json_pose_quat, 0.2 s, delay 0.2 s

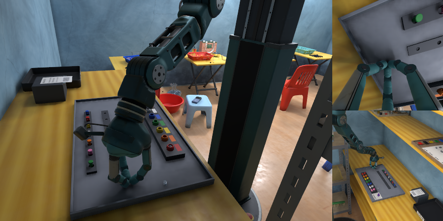R 532 192 26, 0 0 -100, -87 -48 0, 4, tips 0 -10 153, 9 5 153, -9 5 153. Base. Camera 671 536 394, -50 -74 -46, -84 54 5
{"arm": {"position": [0.532, 0.192, 0.026], "rotation": [0.001, 0.862, -0.508, 0.002], "gripper": 0.004, "thumb": [0.000, -0.010, 0.153], "index": [0.009, 0.005, 0.153], "middle": [-0.009, 0.005, 0.153]}, "base": [0.000, 0.000, 0.000]}

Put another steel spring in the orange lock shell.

{"arm": {"position": [0.533, 0.192, 0.035], "gripper": 0.000, "thumb": [0.000, -0.008, 0.151], "index": [0.004, 0.002, 0.150], "middle": [-0.004, 0.002, 0.150]}}
